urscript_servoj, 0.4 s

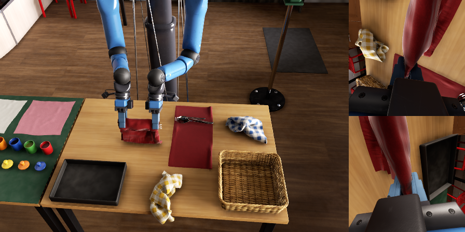R joints -19 2 109 -10 -82 -72, 538 -97 131, 52 0 -85, 85 0 52, 21. L joints -25 5 107 -13 -83 -66, 538 56 132, 52 0 -86, -86 0 -52, 14. Torso joints 716. Base. Camera 1457 268 1156, -69 -9 -72, -10 99 -3
servoj([-0.3361, 0.0396, 1.9111, -0.1751, -1.4287, -1.2566]) # right
rq_move(197) # right
servoj([-0.4385, 0.0837, 1.8620, -0.2241, -1.4466, -1.1572]) # left
rq_move(218) # left
set_torso([0.716])
set_base([0.000, 0.000, 0.0000])

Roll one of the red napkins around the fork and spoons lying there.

servoj([-0.3713, -0.0702, 1.9202, -0.1996, -1.3303, -1.2042]) # right
rq_move(213) # right
servoj([-0.4818, -0.0284, 1.8720, -0.2499, -1.3423, -1.0958]) # left
rq_move(231) # left
set_base([0.000, 0.000, -0.0003])
